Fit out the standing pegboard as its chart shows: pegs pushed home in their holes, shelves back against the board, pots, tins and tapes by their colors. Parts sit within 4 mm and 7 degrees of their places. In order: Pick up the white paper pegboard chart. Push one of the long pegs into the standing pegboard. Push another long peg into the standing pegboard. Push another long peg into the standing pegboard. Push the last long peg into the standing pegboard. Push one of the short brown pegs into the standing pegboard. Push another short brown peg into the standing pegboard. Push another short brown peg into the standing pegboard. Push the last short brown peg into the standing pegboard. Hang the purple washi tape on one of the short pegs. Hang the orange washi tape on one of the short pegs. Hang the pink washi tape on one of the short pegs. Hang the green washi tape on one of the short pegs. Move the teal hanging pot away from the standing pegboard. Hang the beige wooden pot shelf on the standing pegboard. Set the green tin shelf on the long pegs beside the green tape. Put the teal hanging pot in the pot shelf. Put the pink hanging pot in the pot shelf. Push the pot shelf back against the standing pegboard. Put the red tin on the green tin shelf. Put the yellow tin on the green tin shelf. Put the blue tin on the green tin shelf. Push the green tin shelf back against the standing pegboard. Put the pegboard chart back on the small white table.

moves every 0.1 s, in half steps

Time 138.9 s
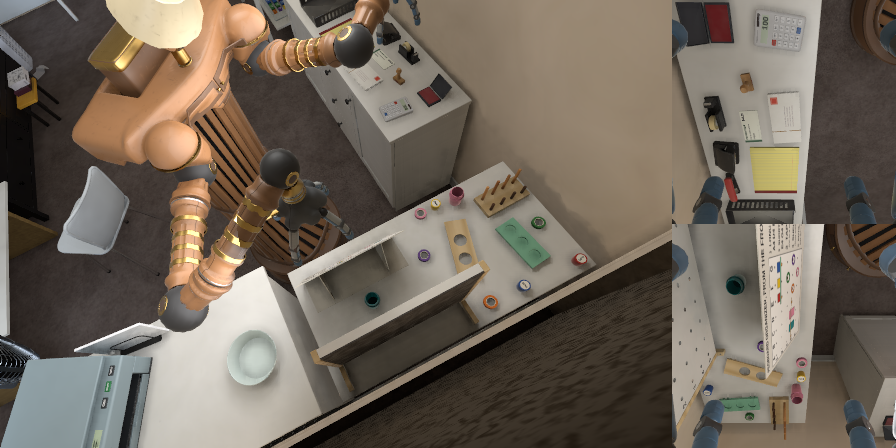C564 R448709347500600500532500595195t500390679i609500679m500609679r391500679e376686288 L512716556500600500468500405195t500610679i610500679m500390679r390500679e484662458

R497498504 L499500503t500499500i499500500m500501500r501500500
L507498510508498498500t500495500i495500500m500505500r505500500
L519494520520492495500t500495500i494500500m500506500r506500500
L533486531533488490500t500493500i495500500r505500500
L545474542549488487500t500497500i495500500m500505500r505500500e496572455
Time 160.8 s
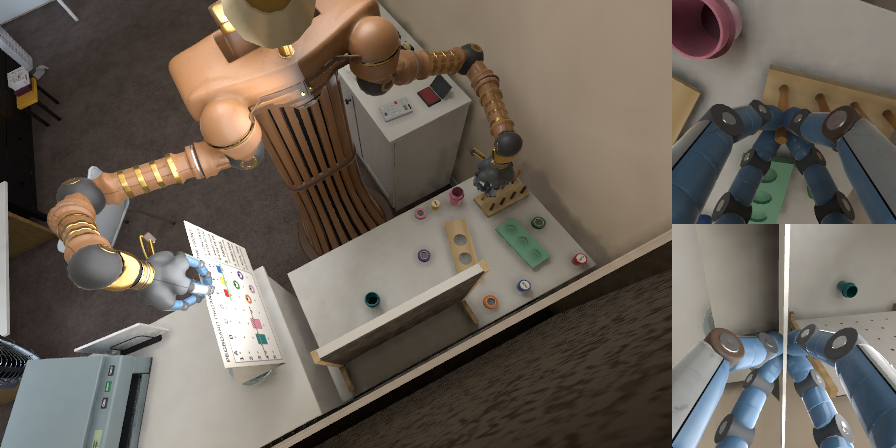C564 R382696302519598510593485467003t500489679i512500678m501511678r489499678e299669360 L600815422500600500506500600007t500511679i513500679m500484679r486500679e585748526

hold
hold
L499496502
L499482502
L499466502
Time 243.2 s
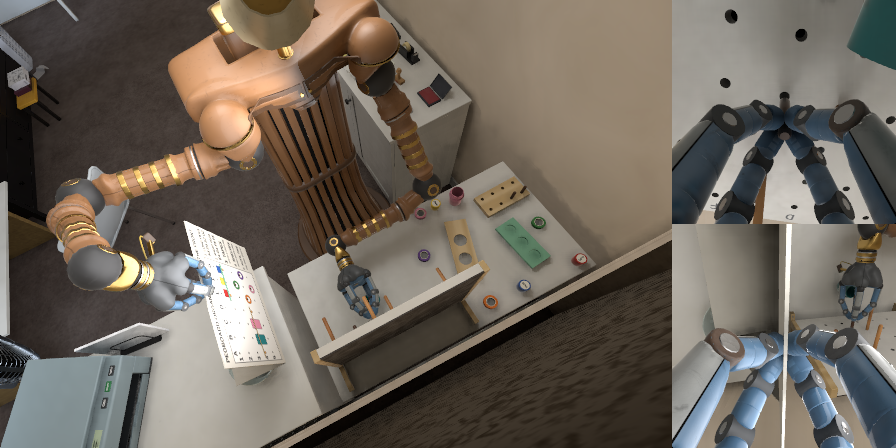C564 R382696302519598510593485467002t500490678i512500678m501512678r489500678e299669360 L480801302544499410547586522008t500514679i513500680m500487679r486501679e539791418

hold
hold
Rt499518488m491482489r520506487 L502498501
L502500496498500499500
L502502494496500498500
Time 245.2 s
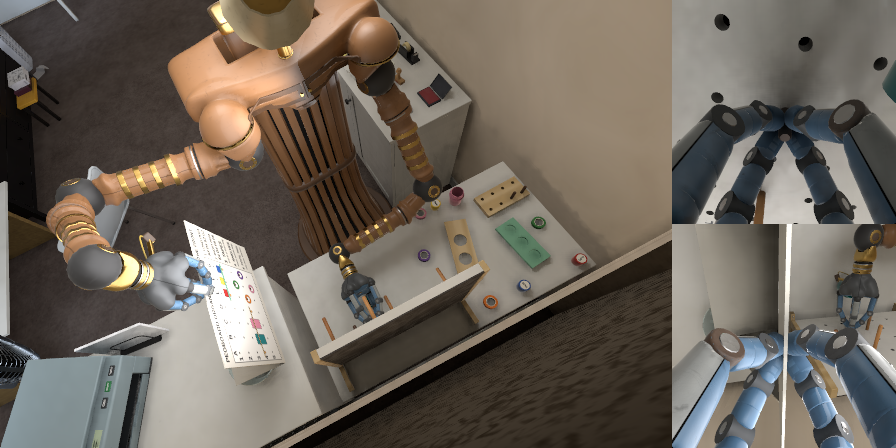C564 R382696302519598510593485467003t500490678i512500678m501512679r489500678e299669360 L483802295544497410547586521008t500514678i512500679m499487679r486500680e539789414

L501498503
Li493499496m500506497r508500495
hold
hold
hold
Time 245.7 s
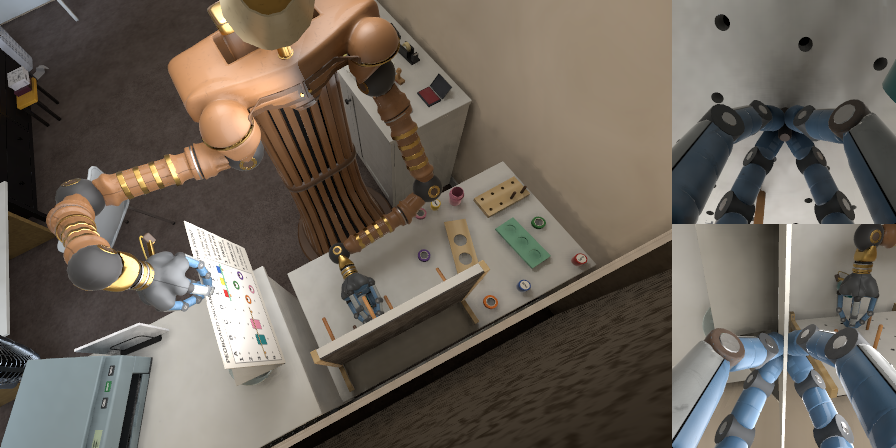C564 R382696302519598510593485467003t500490678i512500678m501512679r489500678e299669360 L483802295544497410547586521008t500514678i513500679m499487679r486500679e539789415

hold
L503498503t500498499i496499498m500503498r504500498
Rt499517489 Lt500501500i499500500m500501500r501500500
Li501500500m500499500r499500500
Lt500502500i502500500m500498500r498500500
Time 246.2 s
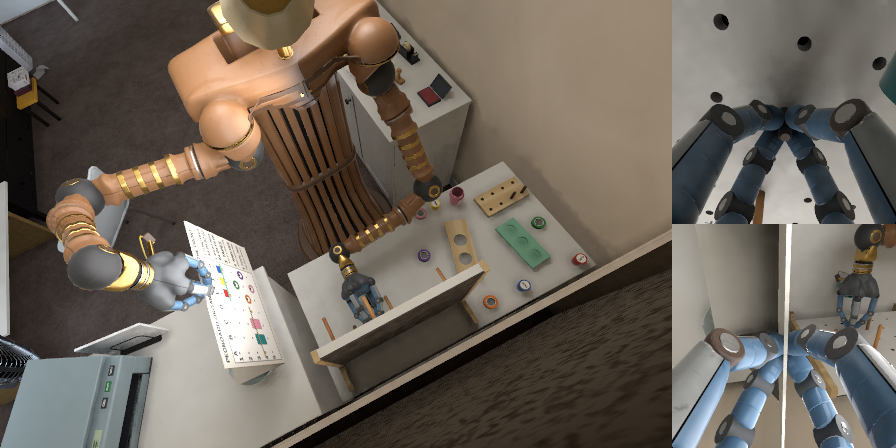C564 R382696302519598510593485467003t500490678i512500678m501512679r489500678e299669360 L483802295544497410547586521010t500515679i514500680m499486680r485500680e539789415

Lt500502500i502500500m500498500
Lt500503500i503500500m500497500r497500500
Lt500508500i509500499m500491499r492500499
Lt500506500
Li507500500m501494500
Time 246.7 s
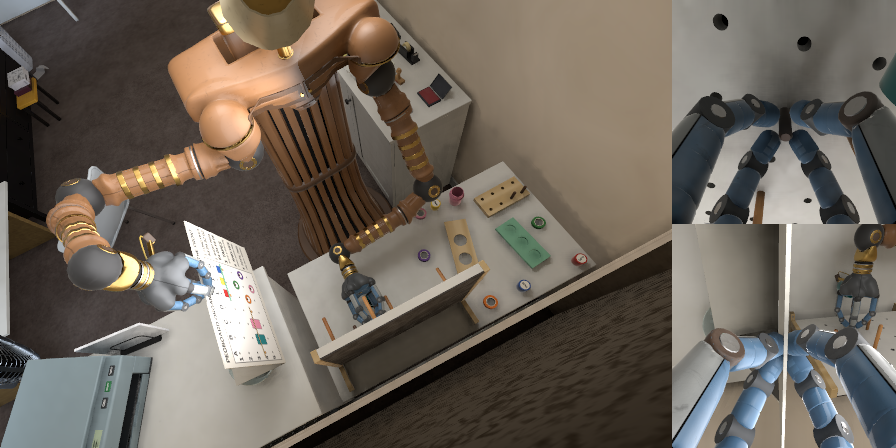C564 R382696302519598510593485467003t500490678i512500678m500512679r489500678e299669360 L483802295544497410547586521024t500523679i520500678m499479678r478500679e539789415

Lr498500500
hold
hold
L495498513
L488498530
L480498548
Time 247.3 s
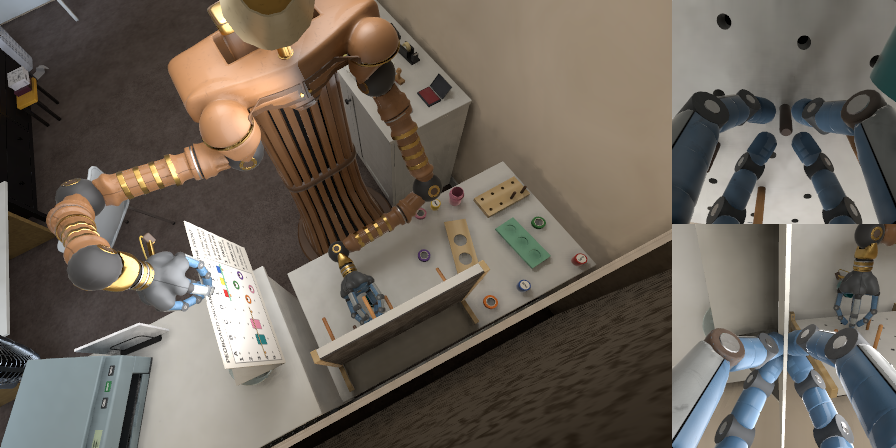C564 R382696302519598510593485467003t500490678i512500678m501512679r489500678e299669360 L482802297544498410547586521027t500523679i524500679m500476679r476500679e539790416

L473498560502498501500
L481500574505494504500e492518525
L494506590510490506500e497522535
L520510594513486510500e506522548
L551512587514484512500e521516554
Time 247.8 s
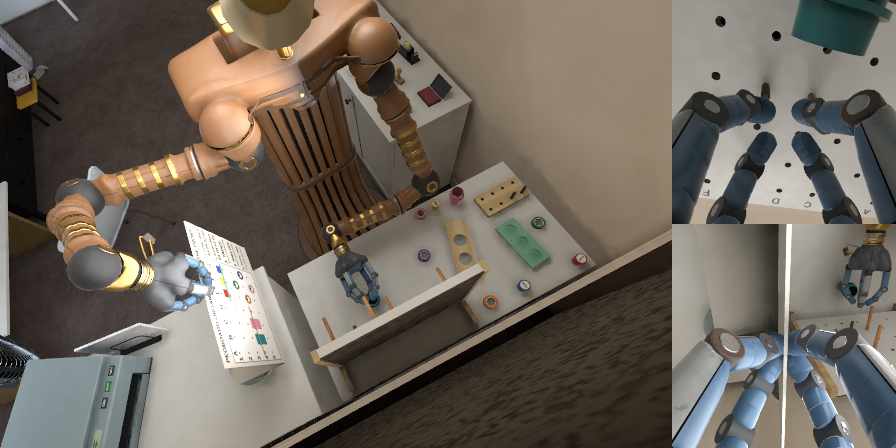C564 R382696302519598510593485467003t500490678i512500678m500512679r489500678e299669360 L480804319548507413542586530027t500523679i524500679m500476679r476500679e539795426

L577512572514482512500e537506554
L590514560516482513500e544500552
L595514553516482515500e548494552
L599512549516484515500
L600510545516484515500
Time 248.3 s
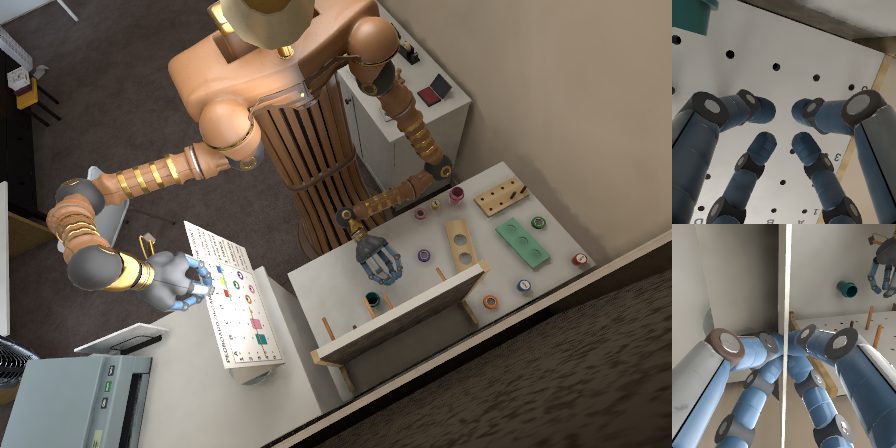C564 R382696302519598510593485467003t500490678i512500678m501512679r489500678e299669360 L503808335557526422526585547027t500523679i524500679m500476679r476500679e554794441

L601510543516484515500
L601510543513484516500
L603508544513484516500
L603506544515484517500
L601506543514484519500e542476562
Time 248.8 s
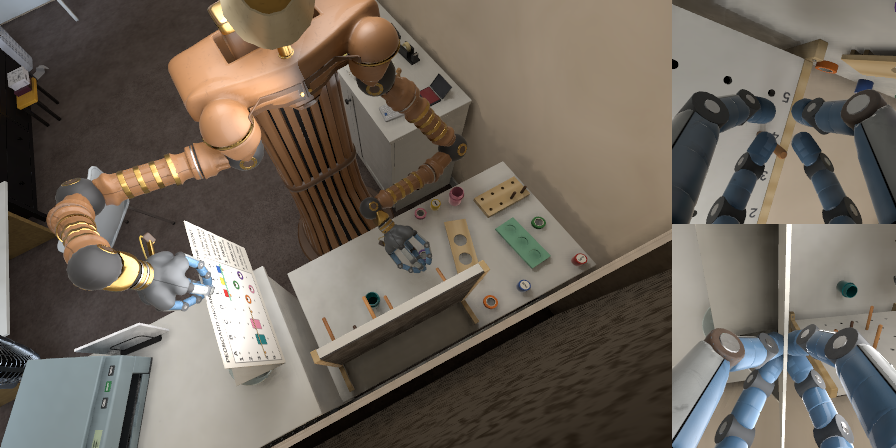C564 R382696302519598510593485467003t500490678i512500678m501512679r489500678e299669360 L528811346561542433508581559027t500523679i524500679m500476679r476500679e568788459

L600506545514484519500
L600504547514484519500
L599502549513486520500t500501500m500499500
L598502551513486520500
L597502552513486520500e522472569
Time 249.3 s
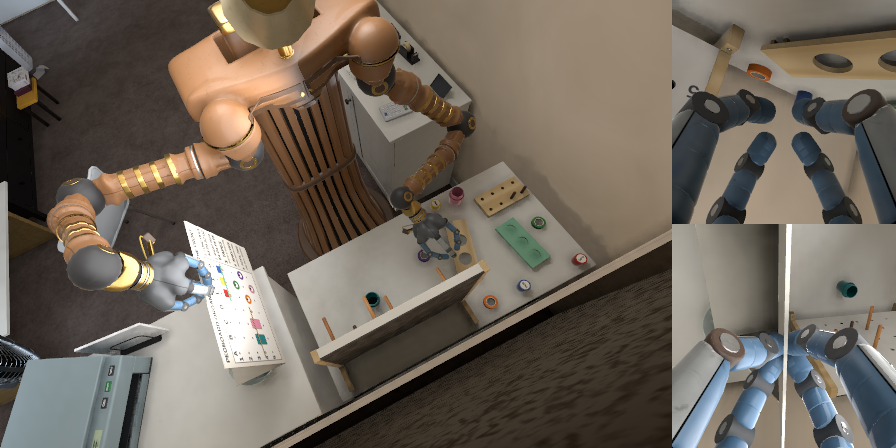C564 R382696302519598510593485467003t500490678i512500678m501512679r489500678e299670360 L558814360559563450483571569028t500524679i524500679m500476679r476500679e577780479

L595502553513484520500e521470565
L595500553513484522500
L595500558513484522500
L594500562512484524500
L591498563512484524500e508472555
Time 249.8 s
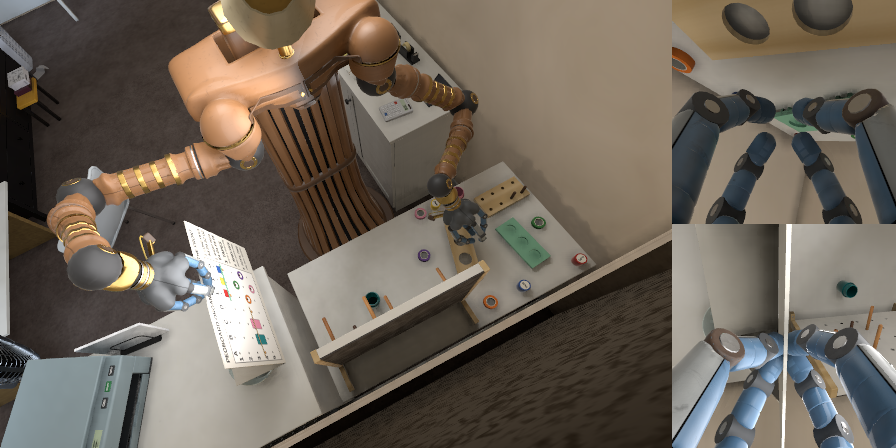C564 R382696302519598510593485467003t500490678i512500678m501512679r489500678e299670360 L584815375550579466459556572029t500524679i524500679m500475679r476500679e580773497

L589498564512484524500e509470547
L587500568511484526500
L586498571513484527500
L582498574513484527500
L581498576512482529500e508472527
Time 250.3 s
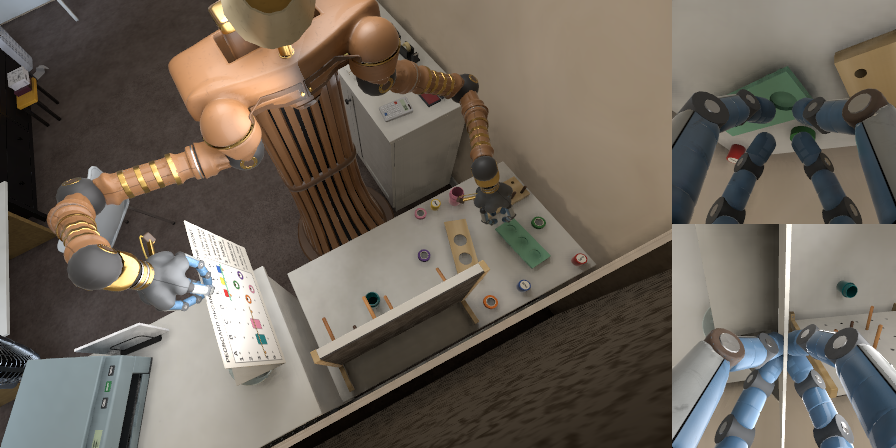C564 R382696302519598510593485467003t500490678i512500678m501512679r489500678e299670360 L607815394533593482437535570029t500524679i524500679m500475679r476500679e581766510

L578498579512482529500e512470524
L572500583511480530500e512472518
L569502586512480533500
L558506580512482529500
L543510565511486522500
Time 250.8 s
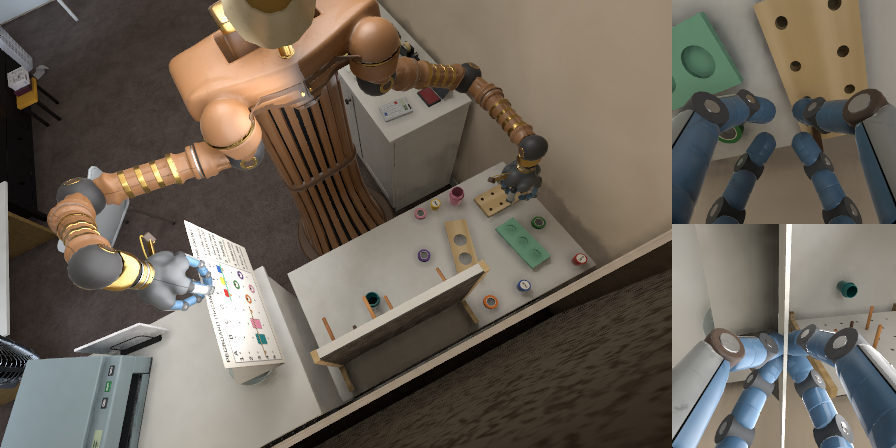C564 R382696302519598510593485467003t500490678i512500678m501512679r489500678e299670360 L625816416506600496420507559029t500524679i524500679m500475679r476500679e583759515

L524510542507490514500
L510504517
hold
hold
hold
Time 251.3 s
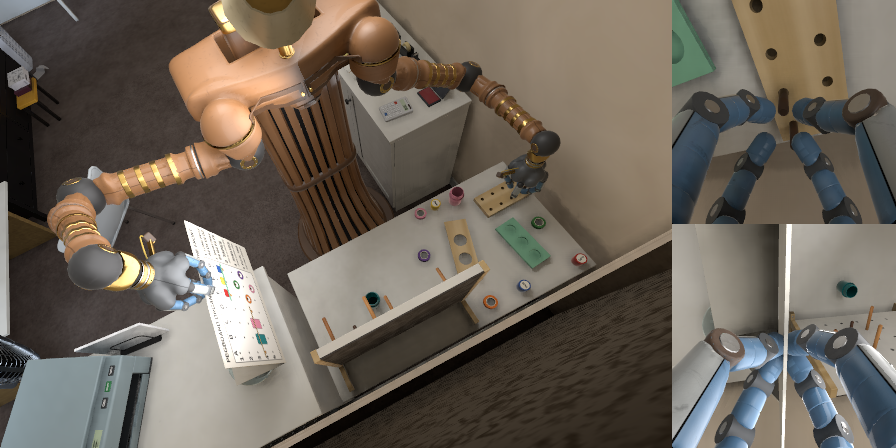C564 R382696302519598510593485467003t500490678i512500678m501512679r489500678e299670360 L628818422500600500417500556029t500524679i524500679m500475679r476500679e584759515

hold
hold
L497500501
hold
hold
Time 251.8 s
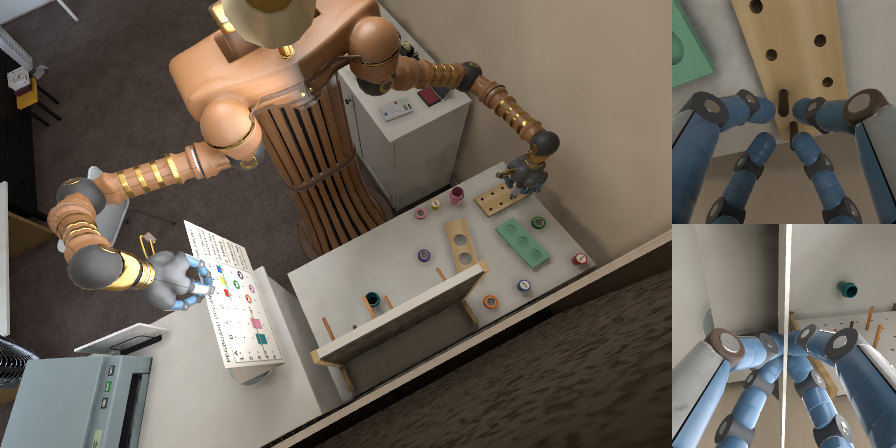C564 R382696302519598510593485467003t500490678i512500678m501512679r489500678e299670360 L628818422500600500417500556029t500524679i524500679m500475679r476500679e584759515

hold
L501520503
L501540503e494510498
L501546503
L499538502t500498500i497500500m500503500r503500500
L499522502t500495500i495500500m500505500r505500500
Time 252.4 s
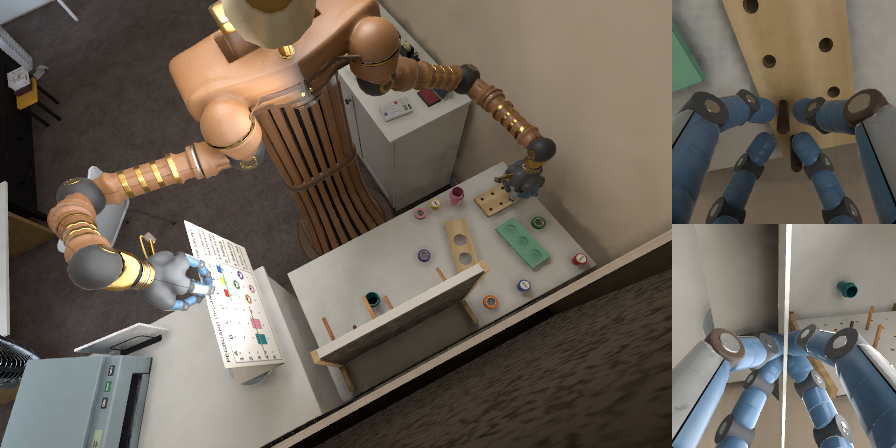C564 R383696302519598510593485467003t500490678i512500678m501512679r489500678e299670360 L628827422500600500417500556028t500524679i523500679m500476679r477500679e582762515

L499506502i495500500m500506500
Lt500495500i495500500m500506500r505500500
Lt500495500i495500500m500506500r505500500
Lt500495500i494500500m500506499r505500500
Lt500495500i494500499m500506499r506500499
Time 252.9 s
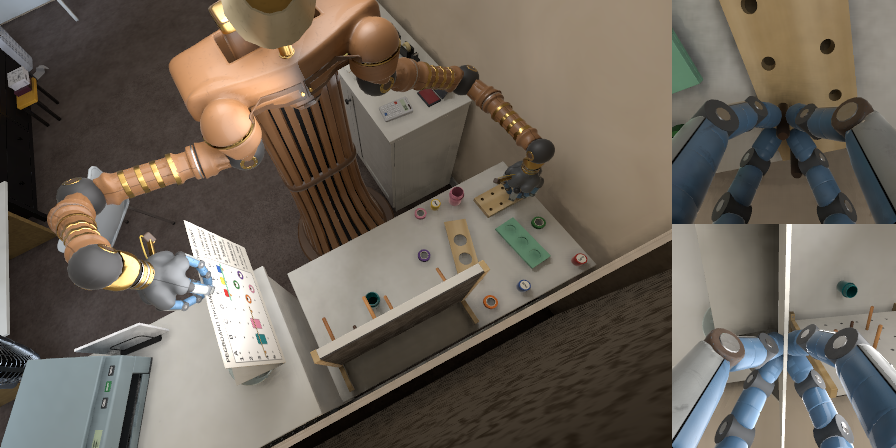C564 R382696302519598510593485467003t500490678i512500678m501512679r489500678e299670360 L628828422500600500417500556012t500516679i516500679m500484679r484500679e582762515

Lt500495500i494500500m500506500r506500500
Lt500499499i498500499m500502499r501500499
Lt500497497i493500496m500506496r505500496
Lt500496497m500507495r506500496
hold
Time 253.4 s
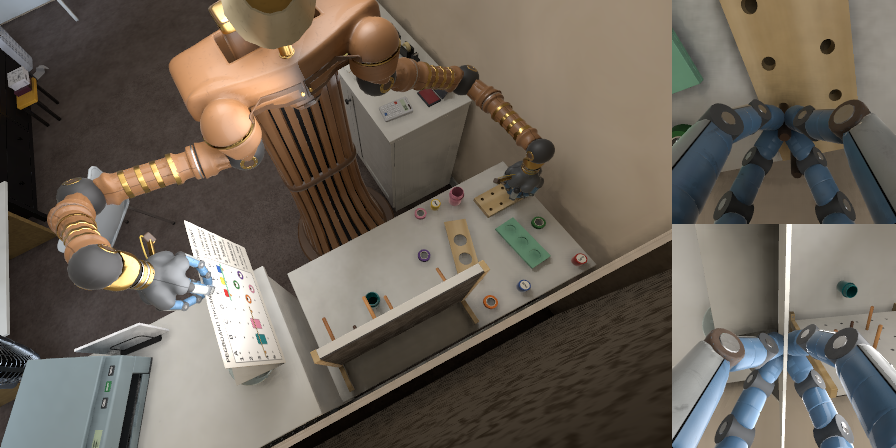C564 R382696302519598510593485467003t500490678i512500678m501512679r489500678e299670360 L628828422500600500417500556008t500514678i513500679m500486679r486501679e582762515

hold
hold
hold
hold
L499496502
L499482502
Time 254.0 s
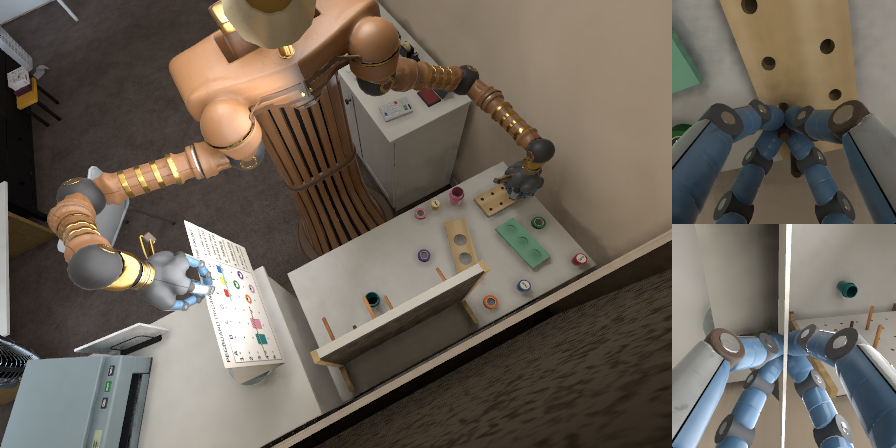C564 R383696302519598510593485467003t500490678i512500678m501512679r489500678e299670360 L628827422500600500417500556008t500514679i513500679m500486679r486501679e582762515

L499464502
L498456499
L491458494
L469472475e512492486
L449486456e510504476
